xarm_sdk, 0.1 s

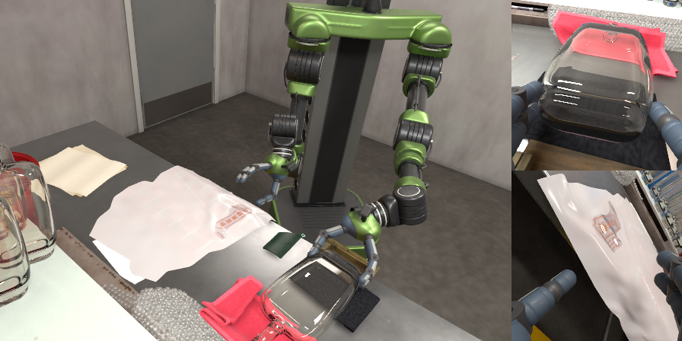R 512 -432 767, 68 -63 -36, -11 -58 81, 77, tips 0 -29 145, 12 66 147, -12 65 147. L 819 -286 806, 69 -63 -35, -67 -74 0, 103, tips 0 60 146, 12 -59 147, -12 -60 147. Camera 1350 -570 1403, -83 13 -55, 11 99 7
right.set_servo_cartesian([512.0, -431.6, 766.9, 114.3, -27.9, 35.3])
right.set_gripper_position(521)
right.move_thumb(0.0, -29.0, 145.4)
right.move_index(11.5, 65.7, 147.3)
right.move_middle(-11.5, 65.0, 147.2)
left.set_servo_cartesian([819.3, -286.4, 805.6, 179.4, -69.2, -41.9])
left.set_gripper_position(693)
left.move_thumb(0.0, 60.4, 145.9)
left.move_index(11.5, -58.9, 146.9)
left.move_middle(-11.5, -60.0, 146.8)

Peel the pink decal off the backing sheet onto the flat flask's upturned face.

right.set_servo_cartesian([513.8, -431.9, 780.4, 120.5, -36.5, 26.5])
right.set_gripper_position(438)
right.move_thumb(0.0, -26.8, 145.5)
right.move_index(11.5, 55.2, 146.3)
right.move_middle(-11.5, 54.0, 146.2)
left.set_servo_cartesian([819.7, -286.7, 805.1, 179.4, -69.2, -41.7])
left.set_gripper_position(593)
left.move_thumb(0.0, 51.0, 146.8)
left.move_index(11.5, -53.0, 148.5)
left.move_middle(-11.5, -50.1, 148.3)
